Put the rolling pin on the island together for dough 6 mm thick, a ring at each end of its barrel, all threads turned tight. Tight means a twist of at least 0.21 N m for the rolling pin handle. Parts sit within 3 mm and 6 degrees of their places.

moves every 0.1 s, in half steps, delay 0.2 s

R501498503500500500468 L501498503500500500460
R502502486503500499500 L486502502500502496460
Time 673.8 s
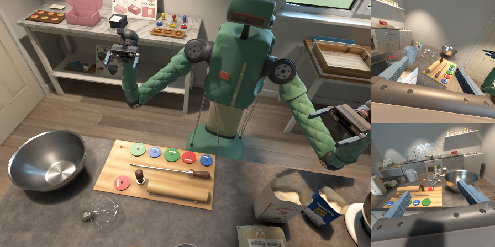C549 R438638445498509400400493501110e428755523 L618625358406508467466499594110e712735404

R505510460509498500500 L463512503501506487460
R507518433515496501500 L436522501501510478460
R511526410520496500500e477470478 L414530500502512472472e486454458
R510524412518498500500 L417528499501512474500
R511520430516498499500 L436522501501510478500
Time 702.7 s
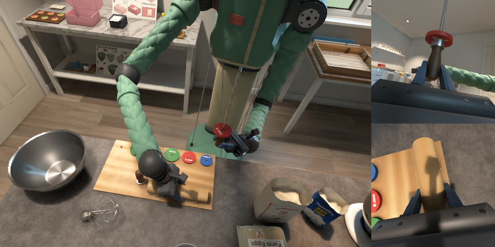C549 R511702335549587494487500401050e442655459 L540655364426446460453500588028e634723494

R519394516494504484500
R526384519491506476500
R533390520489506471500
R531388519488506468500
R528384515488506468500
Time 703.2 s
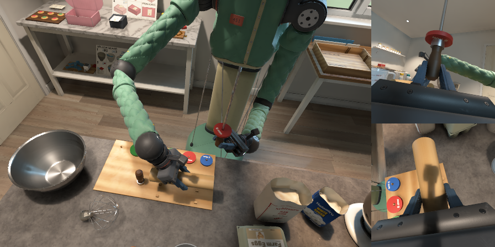C549 R516677339562577486482497402049e437653463 L540655364426446460453500588028e635723494

R525386514488506468500
R523386513488508468500e507520510
R523382513488508468500
R523384513488506468500
R521382512488506468500
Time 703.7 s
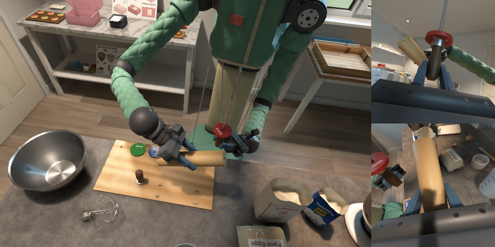C549 R522648342580555474474493404049e435657468 L540655364426446460453500588028e635723494

R519382511488508468500
R519382511488508468500
R519384511488506468500
R519382511488506470500
R519380511488508470500
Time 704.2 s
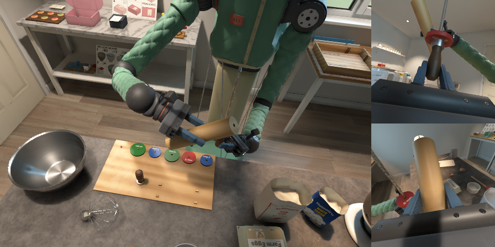C549 R526618345590527465466492406049e437660469 L540655364426446460453500588028e635723494

R518380513488508468500
R518382513487506467500
R516384512488506468500
R516380514488508468500e540516470
R514380513488508468500
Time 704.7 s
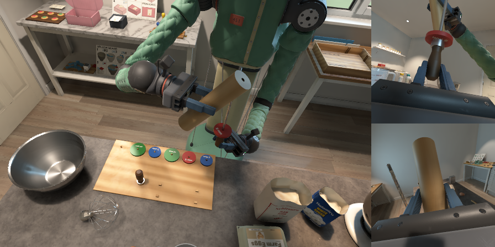C549 R530588347591498458458493410049e442663465 L540655364426446460453500588028e635723494

R516384514488508470500
R516380514488508468500
R516380514487508467500
R517380517487506467500
R521390521489506471500
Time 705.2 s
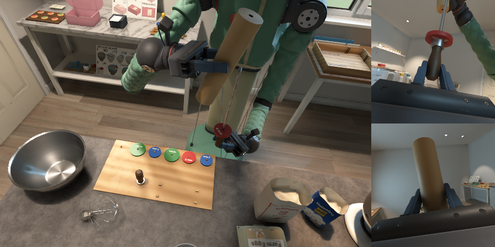C549 R533557350582468453450497414049e451663457 L540655364426446460453500588028e635723494

R539414538491506476500
R556444555492504483500
R558474556495502491500e510508498
R542492542
R526500525
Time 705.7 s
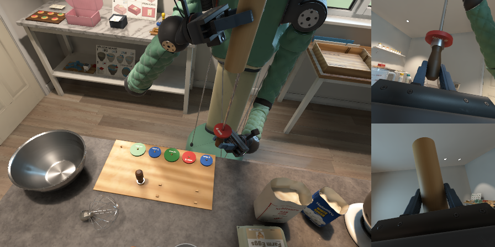C549 R542539360573450453446501416049e454661452 L540655364426446460453500588028e635723494

hold
hold
hold
hold
hold
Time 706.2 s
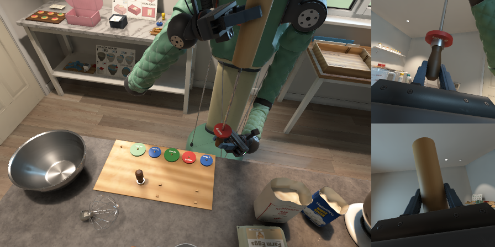C549 R545540362573450453446501416049e454661453 L540655364426446460453500588028e634723494

R506494505
R506494505
hold
R505496503
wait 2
R503504504
R503512504
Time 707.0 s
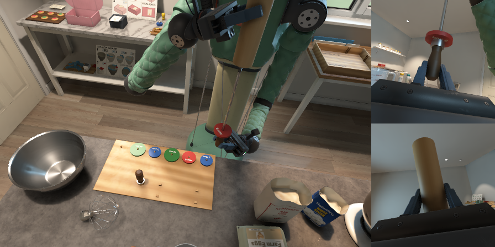C549 R546540363573450453446500416049e454661452 L540655364426446460453500588028e635723494

R503512504
R504510502
R504508502
R504508502
R505502504
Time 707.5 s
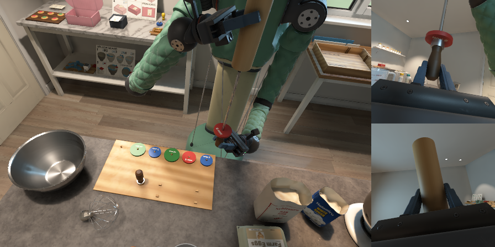C549 R545543363573450453446500416049e455664454 L540655364426446460453500588028e635723494

hold
hold
hold
R504514502500500500507
R504536502
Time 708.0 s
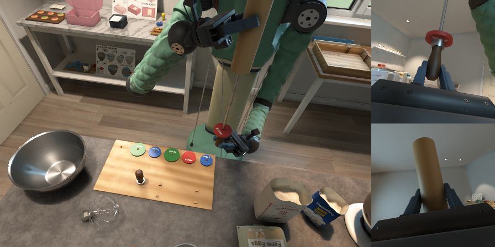C549 R545545363573450453446500416049e455665455 L540655364426446460453500588028e634723494

R504562502
R505582503500500500500
R505590504
R505596503
R505596503
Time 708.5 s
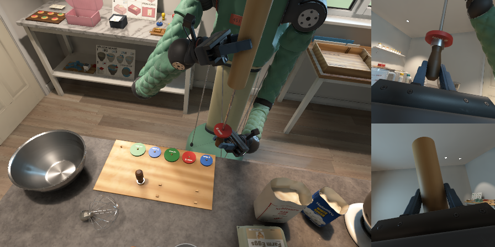C549 R545562363573450453446500416050e462679464 L540655364426446460453500588028e635723494

R504596502
R504598502
R504598502
R504594502
R504586502e561550549
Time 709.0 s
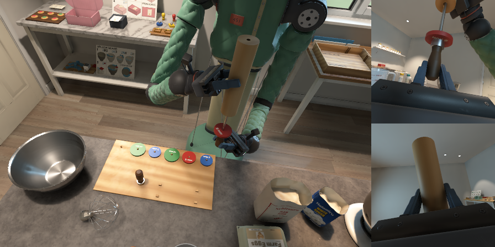C549 R546588363573450453446500416050e476697479 L540655364426446460453500588028e635723494

R504568502e550536535
R504544502e534522522
R504530502e520514514
R503524504500500500526e518512508
R501512503
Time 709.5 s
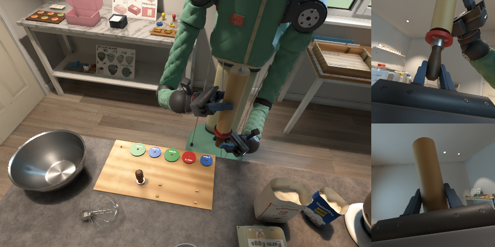C549 R546605363573450453446500416050e486706489 L540655364426446460453500588028e634723494

hold
hold
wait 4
R500500500
hold
hold
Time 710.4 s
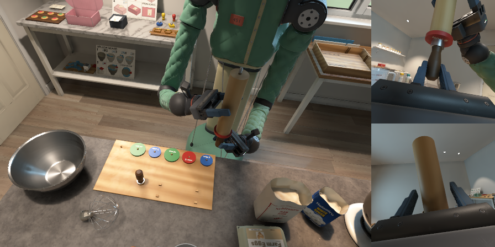C549 R546607363573450453446500416076e487707490 L540655364426446460453500588028e635723494

R501496503
hold
R498496504
R484498515506500507500
R466502526510500516503
R447508537516500523500
R441518541519502526500
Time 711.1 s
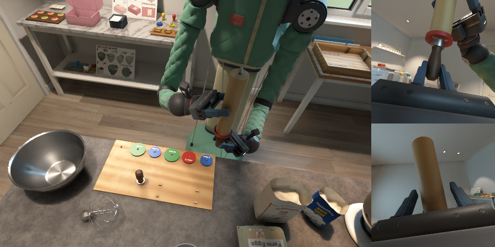C549 R543608364574453452446501416076e477705492 L541655364426446460453500588028e635723494

R454534532522504528500
R471554520524506529500
R486564511525508527500e411446534
R492566507525510527500e428450526
R492568507526510525500e434450522
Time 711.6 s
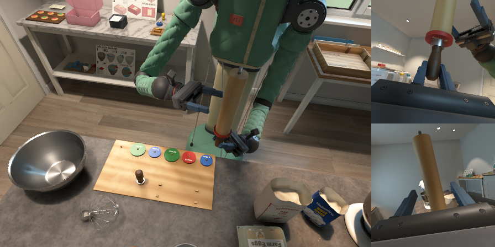C549 R532617371580482443442503418079e446690504 L540655364426446460453500588028e635723494

R489568508526508525500e446454517
R488570507528508526500e455460512
R489570510527510528500e465468508
R489570510527510528500
R489568510525510527500
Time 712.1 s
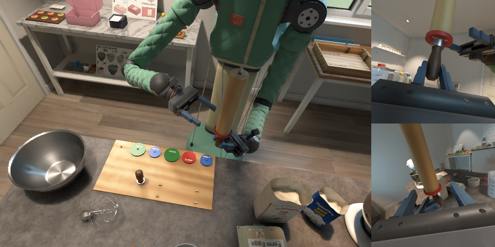C549 R528636373575514436434508425079e432679510 L540655364426446460453500588028e635723494

R487568509526508525500
R486570511528508526500
R486568511528510526500
R486566511525510527500
R487568514525510527500
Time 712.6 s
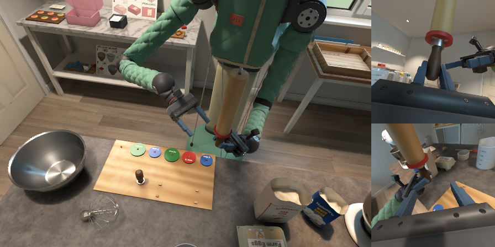C549 R524655375563545437427508433079e428674510 L540655364426446460453500588028e635723494

R487566514528510526500
R485564513528510526500
R483566512525508527500
R484570515525508527500
R485566513526510525500
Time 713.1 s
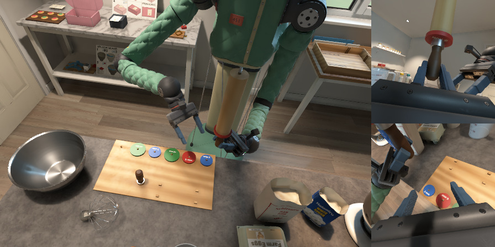C549 R519673378544572446419505441079e427672505 L540655364426446460453500588028e635723494

R492570507523508522500
R498572499517506517500
R505564494
R509546491503500504500
R509526495
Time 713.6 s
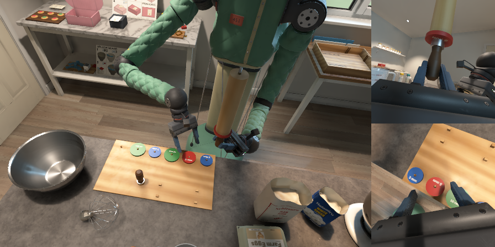C549 R517692379526587458415500447079e430673501 L540655364426446460453500588028e635723494

hold
hold
hold
hold
hold
R503496499
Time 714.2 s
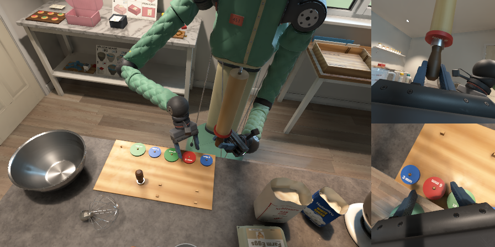C549 R517697378526587459415500447079e431675500 L540655364426446460453500588028e635723494

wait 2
R504498502
hold
R504500502
R505510498
R507522494
R508524493
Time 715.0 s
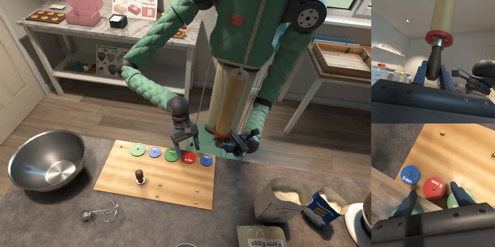C549 R518698378526587459415500447079e431675500 L540655364426446460453500588028e635723494

R505520494
R506514496
R505508498
hold
hold
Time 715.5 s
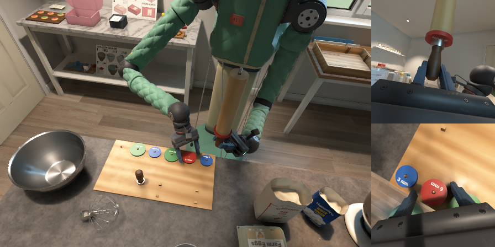C549 R519704376526587459415500447079e433677500 L540655364426446460453500588028e635723494

R504498502500502500460
R504498502500502500460
R502496501500500500460
R502496501500500500460
R502496501500500500490
R504498502500500500490
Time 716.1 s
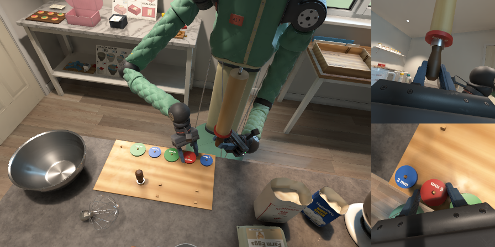C549 R519704376526587459415500447061e433677500 L540655364426446460453500588028e635723494

R502496501499500502490
hold
hold
R504498502
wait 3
R501470503
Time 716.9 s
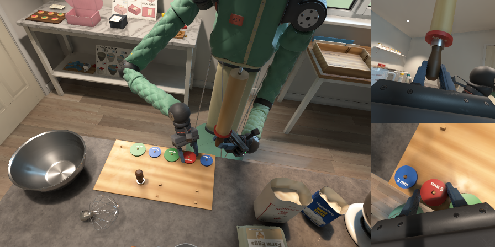C549 R519704376525587459415500448061e434677500 L540655364426446460453500588028e635723494

R501440503
R498408504
R494396508
R486384511
R480384515501502498500
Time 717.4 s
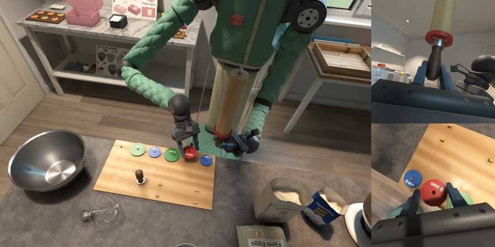C549 R518688377525587458415500448061e431672496 L540655364426446460453500588028e635723494

R478386514
R480386515500502500500
R480386515
R482388516502502501500
R482382514
